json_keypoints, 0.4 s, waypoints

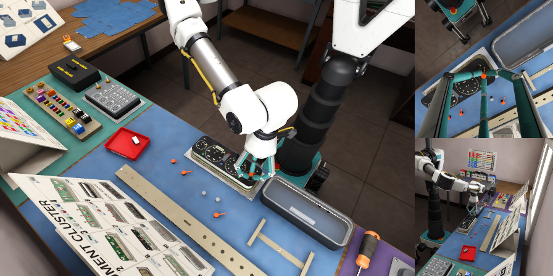R 450 -52 57, 0 0 -100, 91 42 0, 10, tips 0 -11 200, 9 6 199, -11 7 199. Base. Camera 811 62 684, -49 -38 -79, -62 78 0
{"arm": {"points": [449.8, -51.5, 177.0, 436.4, -58.0, 56.9, 463.6, -45.3, 57.0], "thumb": [0.0, -10.9, 199.8], "index": [9.1, 5.6, 199.2], "middle": [-10.8, 6.6, 199.3]}, "base": [0.0, 0.0, 0.000]}

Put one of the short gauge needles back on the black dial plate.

{"arm": {"points": [450.1, -51.8, 176.1, 433.9, -59.6, 56.1, 466.8, -44.4, 56.1], "thumb": [0.0, -14.9, 199.7], "index": [12.1, 7.0, 199.3], "middle": [-13.0, 7.9, 199.3]}}
